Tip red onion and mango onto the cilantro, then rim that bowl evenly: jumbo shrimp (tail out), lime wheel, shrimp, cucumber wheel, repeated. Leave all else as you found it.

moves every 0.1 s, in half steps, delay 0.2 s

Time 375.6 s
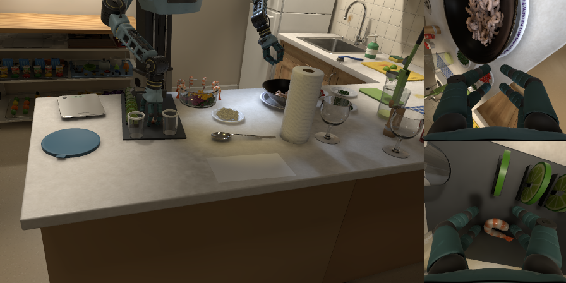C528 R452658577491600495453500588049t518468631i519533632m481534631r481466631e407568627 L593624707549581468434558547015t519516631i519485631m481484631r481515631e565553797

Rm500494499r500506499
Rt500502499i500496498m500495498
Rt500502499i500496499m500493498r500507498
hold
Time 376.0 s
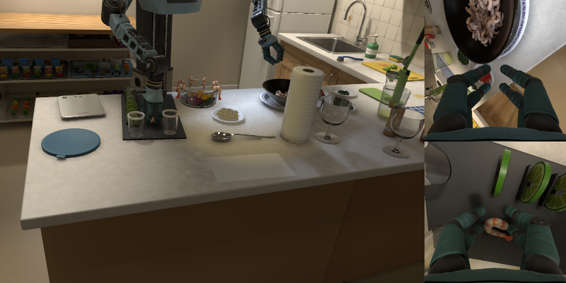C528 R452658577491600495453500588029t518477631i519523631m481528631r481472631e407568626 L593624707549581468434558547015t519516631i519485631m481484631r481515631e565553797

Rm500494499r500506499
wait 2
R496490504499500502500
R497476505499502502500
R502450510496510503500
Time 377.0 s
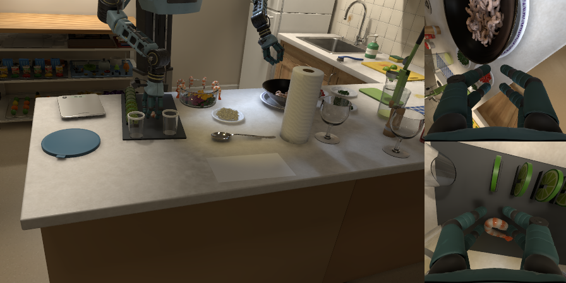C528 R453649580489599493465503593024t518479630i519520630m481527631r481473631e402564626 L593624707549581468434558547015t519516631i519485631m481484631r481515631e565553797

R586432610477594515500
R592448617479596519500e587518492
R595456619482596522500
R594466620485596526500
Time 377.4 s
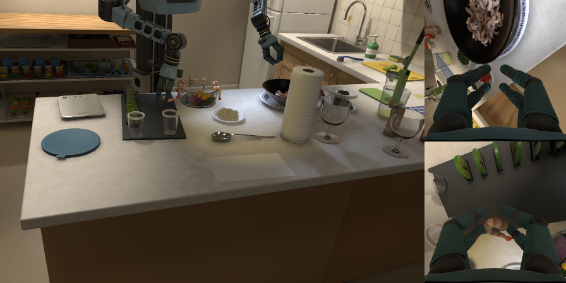C528 R466637596477597489515515598024t519479630i519520630m481527631r481473631e408564625 L593624707549581468434558547015t519516631i519485631m481484631r481515631e565553797

R595472623488598528500e638524515
R591480619492598530500e642506519
R583486608495596529500e632484521
R563494580497582523500e607476519
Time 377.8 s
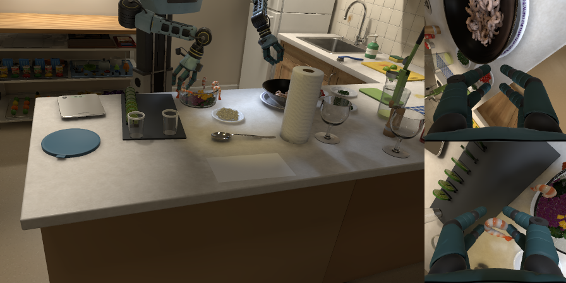C528 R482632616459591500561528574024t518479630i519520630m481527631r481473631e429568626 L593624707549581469434558547015t519516631i519485631m481484631r481515631e565553797

R542500554500566518500e573482519
R520502528502542510500
R507502512502524505500
R500500504
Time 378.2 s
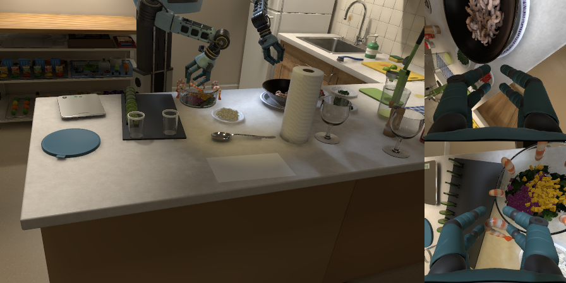C528 R491631628451585518582538543024t518479630i519520630m481527631r481473631e443565629 L593624707549581468434558547015t519516631i519485631m481484631r481515631e565553797

hold
hold
hold
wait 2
R494500499
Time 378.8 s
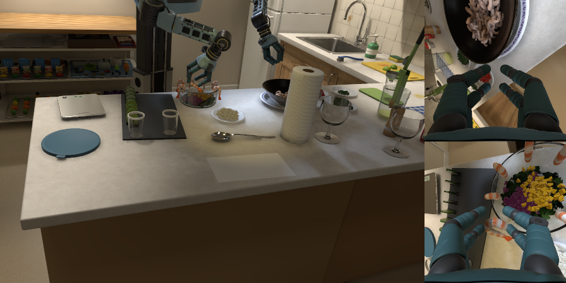C528 R491631628451585520583538540024t518479630i519520630m481527631r481473631e444565630 L593624707549581468434558547015t519516631i519485631m481484631r481515631e565553797

hold
hold
hold
R497498501
hold
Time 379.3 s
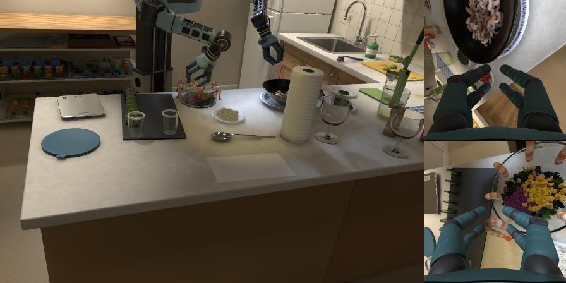C528 R491631628451585520583538540024t518479630i519520630m481527631r481473631e444565629 L593624707549581468434558547015t519516631i519485631m481484631r481515631e565553797

hold
R499510502
R500520504
R499528506501500498500
R499530506
R497530505
R497528505
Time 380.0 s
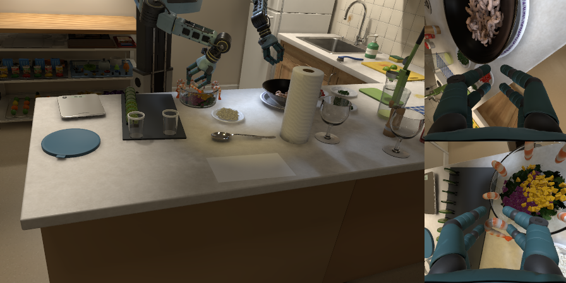C528 R491635629451585521583538540024t518479630i519520630m481527631r481473631e445567630 L593624707549581468434558547015t519516631i519485631m481484631r481515631e565553797

R497526505
R497522505
hold
R498506504
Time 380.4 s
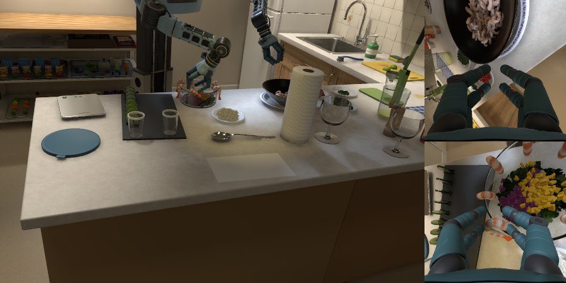C528 R491640630452585521583537540024t518479630i519520630m481527631r481473631e446569632 L593624707549581468434558547015t519516631i519485631m481484631r481515631e565553797

R497502501498500499500
R497500501
hold
hold
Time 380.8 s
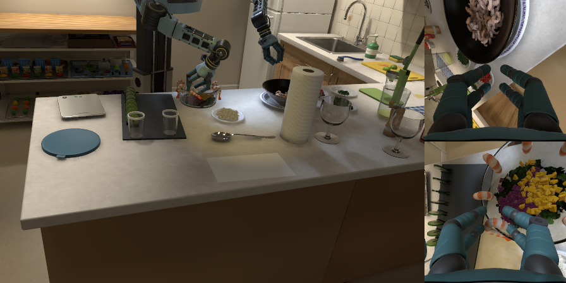C528 R491641630452585521584538540024t518479630i519520630m481527631r481473631e446569632 L593624707549581468434558547015t519516631i519485631m481484631r481515631e565553797

Rt500499500i500501500m500496499r500504499
Rt500494501i500507501m500501500r500499500
Rt500488501i500513501m500506500r500494500
Rt500488500i500514501m500508500r500493500
Rt500492500m500507500r500494500
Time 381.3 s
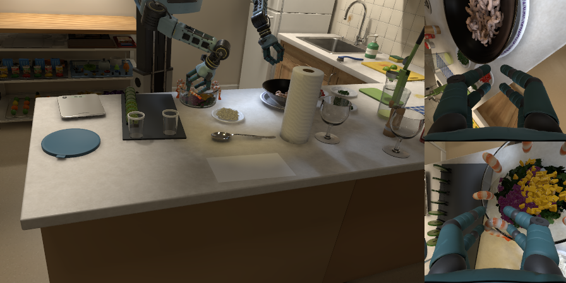C528 R491641630452585520584538540036t518473631i519525631m481528631r481471631e446569632 L593624707549581468434558547015t519516631i519485631m481484631r481515631e565553797

hold
Rm500502500
hold
R503490499
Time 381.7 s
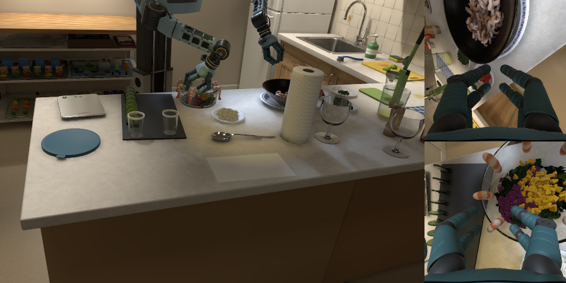C528 R491641630452585520584538540053t518465631i519534631m481535631r481466631e446569632 L593624707549581468434558547015t519516631i519485631m481484631r481515631e565553797

R511476496
R521458508498500495500
R528446534495496484500
R524444572489494472500
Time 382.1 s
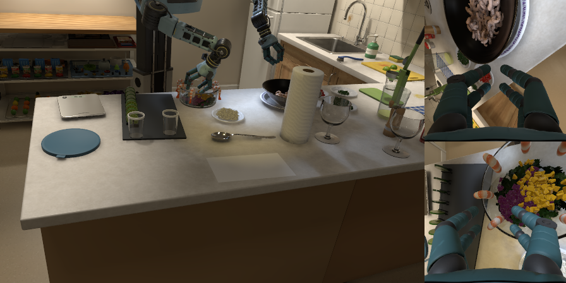C528 R493638630452586520584537540053t518465631i519535631m481535631r481465631e447568632 L593624707549581468434558547015t519516631i519485631m481484631r481515631e565553797

R513454609486492464500e451488473
R498470635486494462500
R486482649487494462500
R480490653489494463500
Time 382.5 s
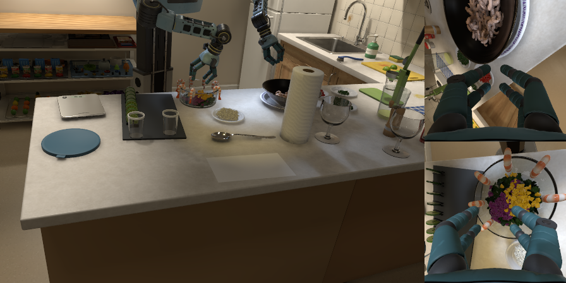C528 R497630644468594511588525541053t518465631i519535631m481535631r481465631e439566628 L593624707549581468434558547015t519516631i519485631m481484631r481515631e565553797

R476496651489492463500
R474504639491492464500
R470510615492492467500
R472512580495496473500
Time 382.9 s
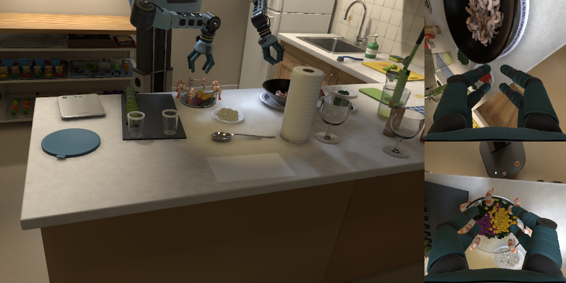C528 R494629669489599502589509544053t518465631i519535631m481535631r481465631e435569628 L593624707549581468434558547015t519516631i519485631m481484631r481515631e565553797

R480508544
hold
hold
hold
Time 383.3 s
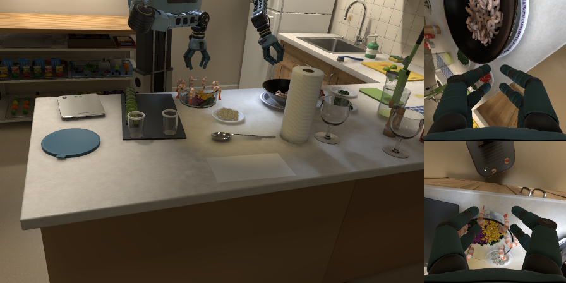C528 R491631679500600500589500545053t518465631i519535631m481535631r481465631e433572629 L593624707549581468434558547015t519516631i519485631m481484631r481515631e565553797

hold
hold
B494503500
B485507500
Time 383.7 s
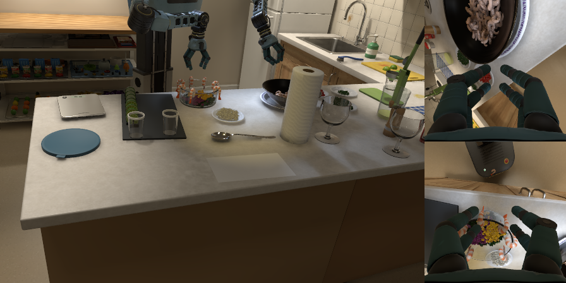C528 R492631679500600500589500545053t518465631i519535631m481535631r481465631e433572629 L593624707549581468434558547015t519516631i519485631m481484631r481515631e565553797

B473513500
B462517500
B452522500
B445525500
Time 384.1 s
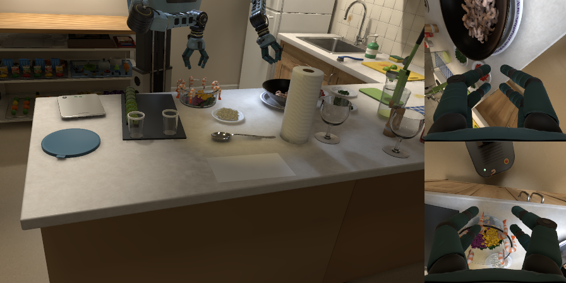C528 R488631688500600501589499545053t518465631i519535631m481535631r481465631e430572639 L589624716549581469434558547015t519516631i519485631m481484631r481515631e562553807

B441528500
B438529500
B438529500
B439528500
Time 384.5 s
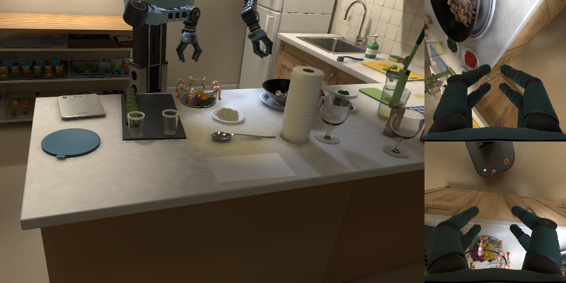C528 R479631713500600500589500545053t518465631i519535631m481535631r481465631e421572663 L580624742549581468434558547015t519516631i519485631m481484631r481515631e553553831

B444526500
B450523500
B458519500
B467515500
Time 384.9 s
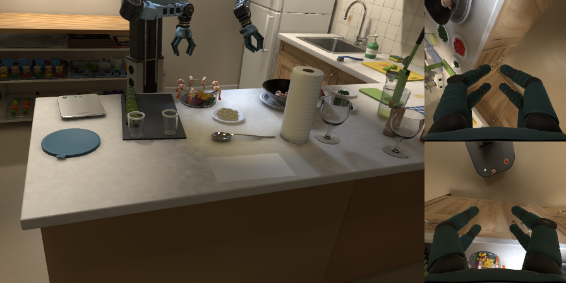C528 R470631738500600500589500545053t518465631i519535631m481535631r481465631e412572687 L571623766549581468434559547015t519516631i519485631m481484631r481515631e544553855

B479510500
B491505500
hold
hold
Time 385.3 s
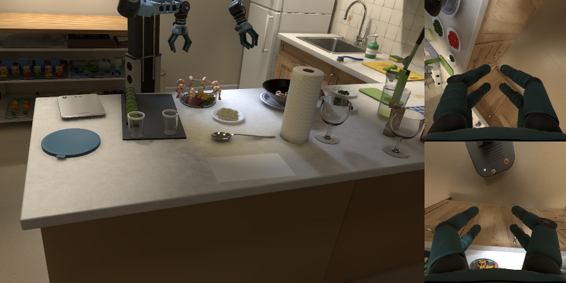C528 R466631748500600500589500545053t518465631i519535631m481535631r481465631e408572697 L567623777549581468434559547015t519516631i519485631m481484631r481515631e540553865

hold
hold
hold
hold
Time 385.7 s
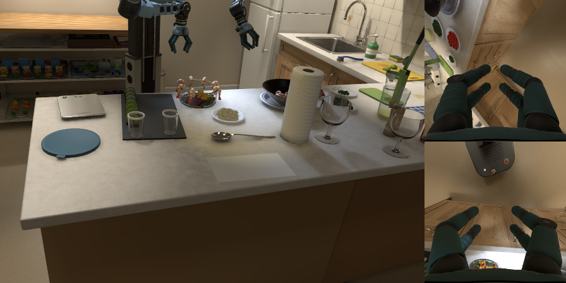C528 R467631746500600501589500545053t518465631i519535631m481535631r481465631e408572697 L568624775549581469434558547015t519516631i519485631m481484631r481515631e540553865

hold
hold
hold
R497502501 L497502501
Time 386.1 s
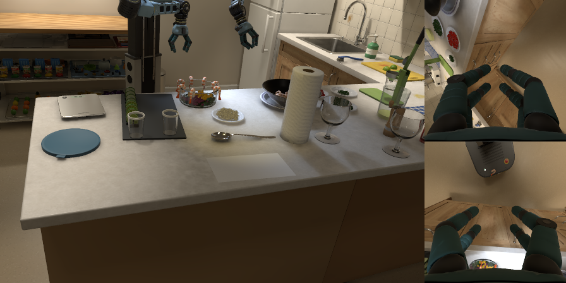C528 R466631747500600500589500545053t518465631i519535631m481535631r481465631e408572697 L568624776549581468434558547015t519516631i519485631m481484631r481515631e540553865

R496508503e500508500 L496506503e501508498
R496516503e500516500 L496514503e501518498
R496524500e500526500 L497522501e501528498
R496532498e500534500 L498532499e501536498
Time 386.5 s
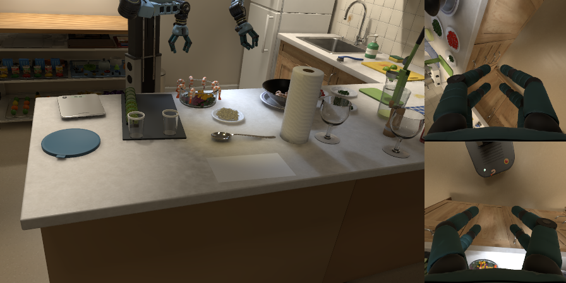C528 R466632747500600500589500545053t518465631i519535631m481535631r481465631e408573697 L568625776549581468434558547015t519516631i519485631m481484631r481515631e540554865

R498540499e500542500 L496540498e501542498
R498548499e500548500 L496548500e501548498
R497556501e500554500 L496554500e502554496
R497562501e499558502 L497562501e502558496
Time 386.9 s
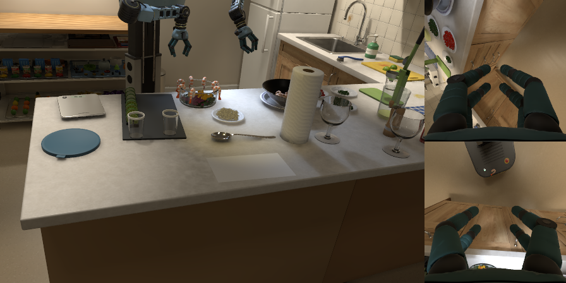C528 R466639747500600500589500545053t518465631i519535631m481535631r481465631e408580697 L568631775549581468434558547015t519516631i519485631m481484631r481515631e540560865

R497562501e499556502 L497560501e502558496
R497558501e499554502 L497558501e502556496
R497554501e500552500 L497552501e501552498
R497552501e500552500 L497550501e501552498
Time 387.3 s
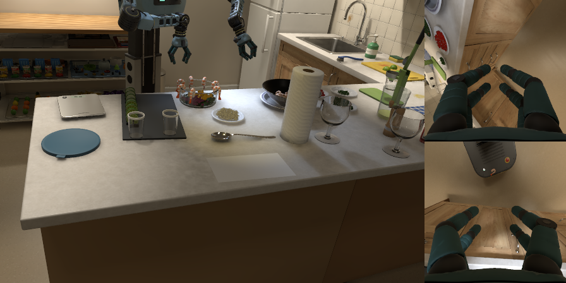C528 R466649747500600500589500545053t518465631i519535631m481535631r481465631e408589698 L568642776549581468434558547015t519516631i519485631m481484631r481515631e540570865

R498550499e500552500 L497550501e501552498
R498548499e500550500 L497548501e501552498
R498548499e501550498 L497546501e501552498
R497554501e500552500 L498552499e501554498
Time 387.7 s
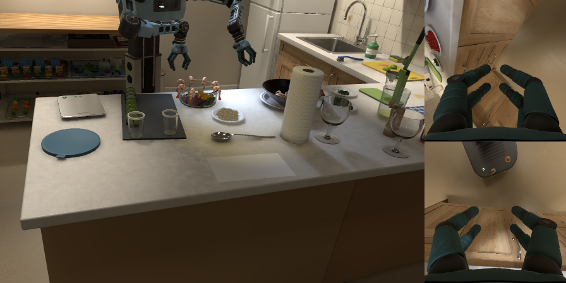C528 R466658747500600500589500545053t518465631i519535631m481535631r481465631e408598698 L568651776549581468434558547015t519516631i519485631m481484631r481515631e540578865

R497550501e500552500 L497550501e501552498
R497548501e500550500 L497548501e501552498
R498550499e500550500 L497550501e501552498
R497552501e500550500 L497550501e501552498
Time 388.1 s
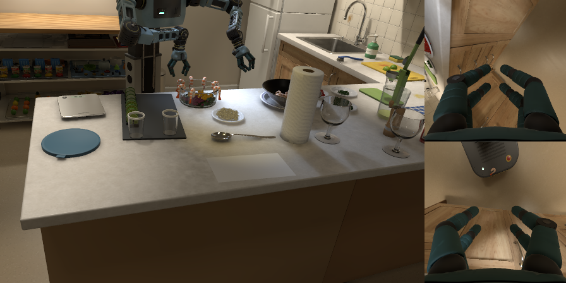C528 R466667747500600500589500545053t518465631i519535631m481535631r481465631e408607698 L568659776549581468434558547015t519516631i519485631m481484631r481515631e540587865

R497550501e500550500 L498548499e501550498
R497546501e500550500 L498546499e501550498
R498548499e500550500 L497546501e501550498
R498550499e500550500 L497548501e501552498
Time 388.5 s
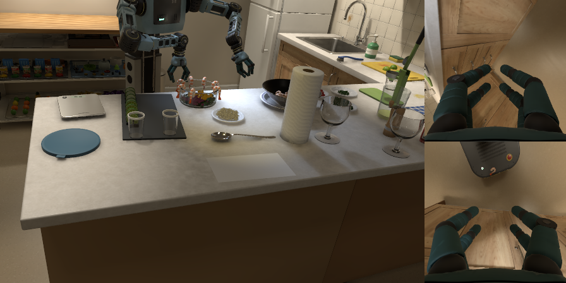C528 R466675747500600500589500545053t518465631i519535631m481535631r481465631e408615698 L568668776549581468434558547015t519516631i519485631m481484631r481515631e540596864

R498550499e500550500 L497550501e501550498
R497550501e500550500 L497550501e501552498
R497550501e500550500 L497550501e501552498
R497550501e500550500 L497548501e501552498
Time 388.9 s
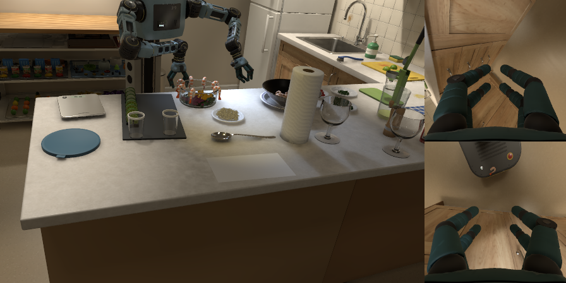C528 R466683747500600500589500545053t518465631i519535631m481535631r481465631e408624698 L568676776549581468434558547015t519516631i519485631m481484631r481515631e540604864

R497550501e500550500 L498548499e501550498
R497546501e501548498 L498544499e501548498
R498550499e500550500 L498548499e501552498
R498550499e500550500 L497548501e501552498
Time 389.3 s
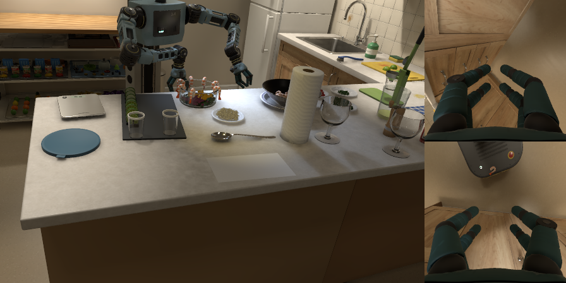C528 R466692747500600500589500545053t518465631i519535631m481535631r481465631e408632698 L568685776549581468434558547015t519516631i519485631m481484631r481515631e540612864

R498550499e500552500 L497550501e501552498
R497550501e500552500 L497550501e501552498
R497548501e500552500 L497548501e501552498
R497550501e500552500 L497550501e501552498
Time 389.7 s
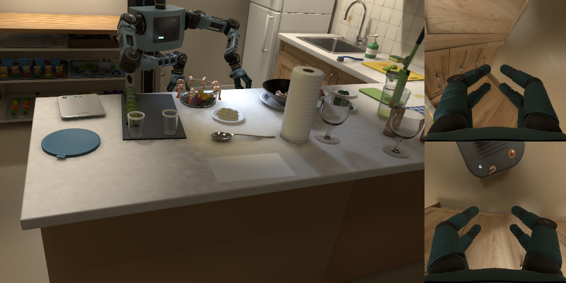C528 R466700747500600500589500545053t518465631i519535631m481535631r481465631e408641698 L568693776549581468434558547015t519516631i519485631m481484631r481515631e541621864

R497550501e500552500 L497550501e501552498
R498554499e500552500 L498554499e501554498
R498552499e500552500 L500550500e501554498
R498552499e500552500 L500550500e501554498
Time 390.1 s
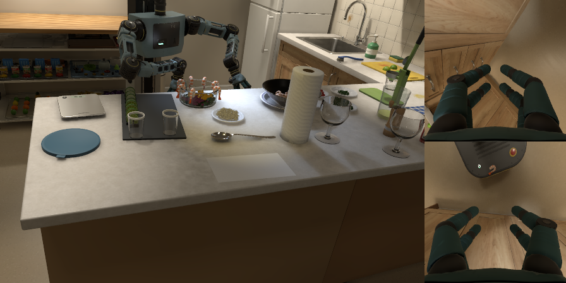C528 R466709747500600500589500545053t518465631i519535631m481535631r481465631e408649698 L568702776549581468434558547015t519516631i519485631m481484631r481515631e540630865

R497550501e500552500 L499550502e500552500
R497552501e500552500 L497550501e501552498
R497552501e500552500 L497550501e501552498
R498552499e500552500 L498550499e501554498
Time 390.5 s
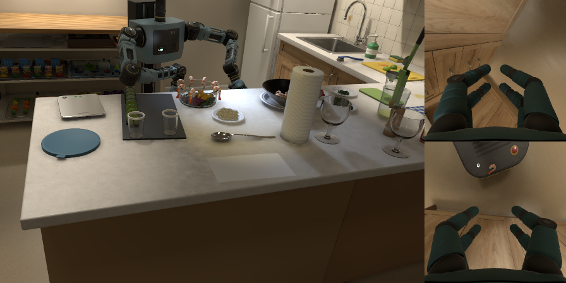C528 R466718747500600500589500545053t518465631i519535631m481535631r481465631e408658698 L568711776549581468434558547015t519516631i519485631m481484631r481515631e540639865

R500550500e500552500 L498550499e501552498
R500546500e503550499 L497546501e500550500
R499538502e504548497 L497538501e499548502
R497530501e501538498 L497528501e499540502
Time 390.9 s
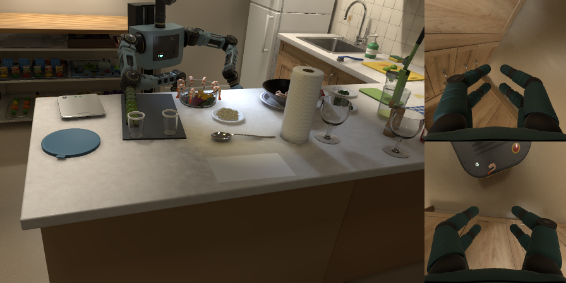C528 R466727747500600500589500545053t518465631i519535631m481535631r481465631e408667698 L568719776549581468434558547015t519516631i519485631m481484631r481515631e540647865

R497522501e501526498 L498520499e500528500
Re500514500
hold
hold
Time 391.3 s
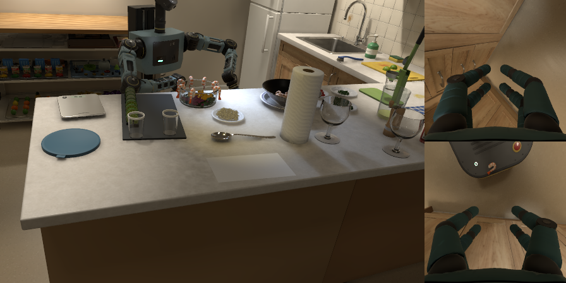C528 R466731747500600500589500545053t518465631i519535631m481535631r481465631e408672697 L568723776549581468434558547015t519516631i519485631m481484631r481515631e540653865

hold
R497502501 L497502501
R497510501e500510500 L497510501e501510498
R498524499e500524500 L497524501e501526498
R498544499e500542500 L498542499e501542498
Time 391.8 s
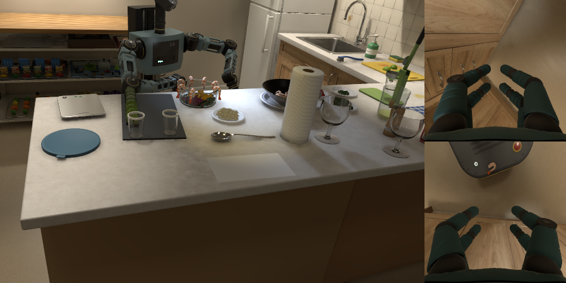C528 R466731747500600500589500545053t518465631i519535631m481535631r481465631e408673697 L568724776549581468434558547015t519516631i519485631m481484631r481515631e540653865

R498558499e499554502 L498558499e500556496
R497564501e499558502 L498564499e500558496
R497562501e499558502 L497560501e501558498
R497560501e500556500 L499558502e501556498
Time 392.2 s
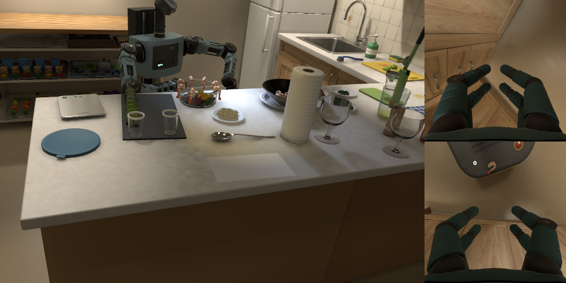C528 R466740747500600500589500545053t518465631i519535631m481535631r481465631e408680697 L568733775549581468434558547015t519516631i519485631m481484631r481515631e540661865

R500556500e500556500 L499554502e500556500
R500554500e500554500 L500552500e501556498
R500544500e501550498 L498544499e500552500
R498530499e501540498 L497530501e499540502
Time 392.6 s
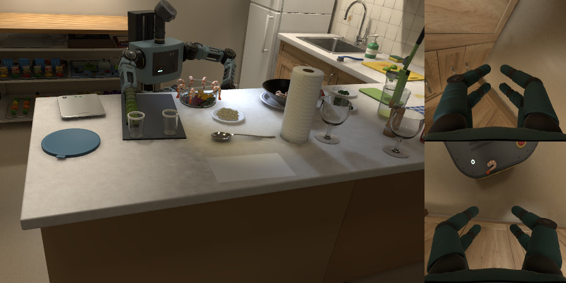C528 R466750747500600500589500545053t518465631i519535631m481535631r481465631e408690698 L568742776549581468434558547015t519516631i519485631m481484631r481515631e540670865

hold
hold
hold
hold
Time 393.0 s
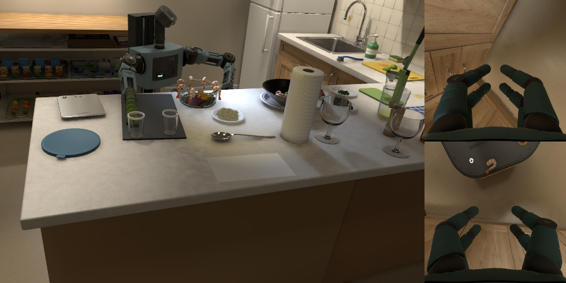C528 R466753747500600500589500545053t518465631i519535631m481535631r481465631e408695697 L568746776549581468434558547015t519516631i519485631m481484631r481515631e540675865

R498504504
R491520513500498500500
R484542528500496500500
R473574545500494500500
R466598559500492500500
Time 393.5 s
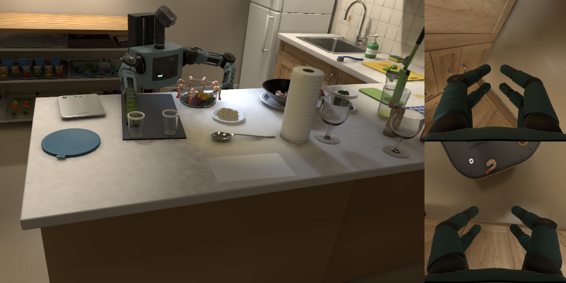C528 R465756749500600500589500546053t518465631i519535631m481535631r481465631e408696698 L568746776549581468434558547015t519516631i519485631m481484631r481515631e540675865

R460614572500490500500
R457620577500490500500
R457622577501490498500
R457622573501490498500e506556552
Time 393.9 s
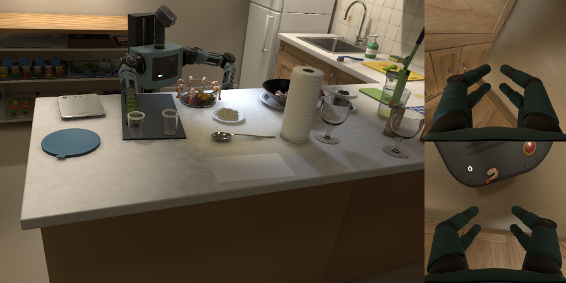C528 R460774760499600500586501550053t518465631i519535631m481535631r481465631e409705704 L568746776549581468434558547015t519516631i519485631m481484631r481515631e540675865

R461620565501490498500e507552553
R464618558e506548555
R471614550501494498500 L500498500
R475610541
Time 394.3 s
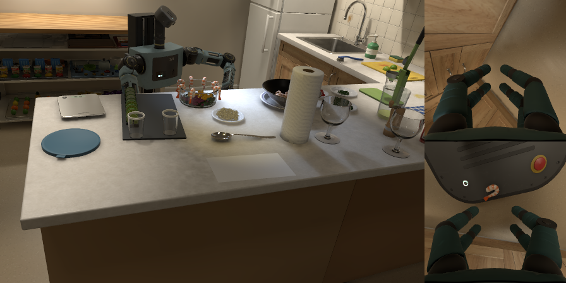C528 R453795771499600500584501555053t518465631i519535631m481535631r481465631e410715713 L568746776549581468434558547015t519516631i519485631m481484631r481515631e540675865

R481596533
R486576524
R490550515
R495528506
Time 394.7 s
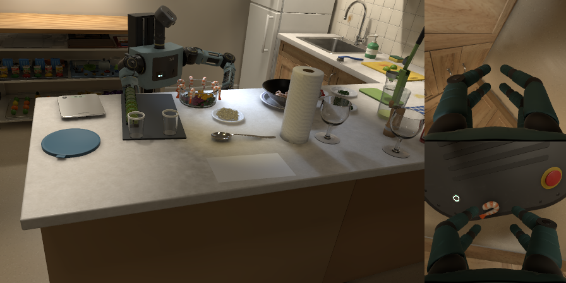C528 R450812778500600500583500556053t518465631i519535631m481535631r481465631e410721723 L568746776549581468434558547015t519516631i519485631m481484631r481515631e540675865

hold
hold
hold
hold
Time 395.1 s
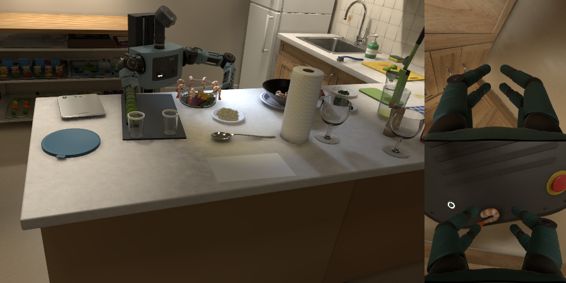C528 R449815779500600501583500556053t518465631i519535631m481535631r481465631e410722724 L568746776549581468434558547015t519516631i519485631m481484631r481515631e540675865

hold
R500500500
R503500499
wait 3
R491516496498500499500
R484532492
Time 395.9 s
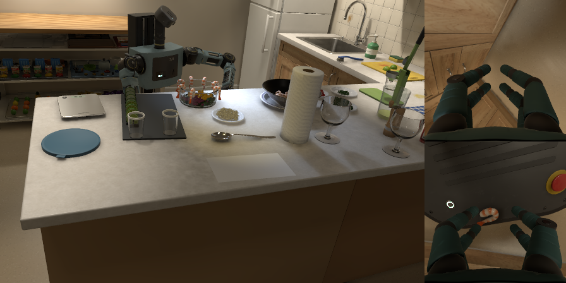C528 R450815778500600501583500556053t518465631i519535631m481535631r481465631e410722724 L568746776549581468434558547015t519516631i519485631m481484631r481515631e540675865

R482548491
R486550493
R493542496
R496532498
